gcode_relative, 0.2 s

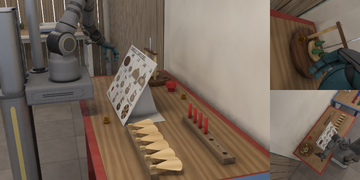R 329 338 161, 13 -27 -95, 92 40 1, 33, tips 13 17 104, 20 62 106, 5 62 105. Base. Camera 56 -1379 594, 22 92 -34, 97 -24 -2

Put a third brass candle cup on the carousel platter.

G91 G1 X0.2 Y0.7 Z-0.3 A0.0 B0.0 C0.0 S32.8
M100 (base) -2.3 -9.8 0.0
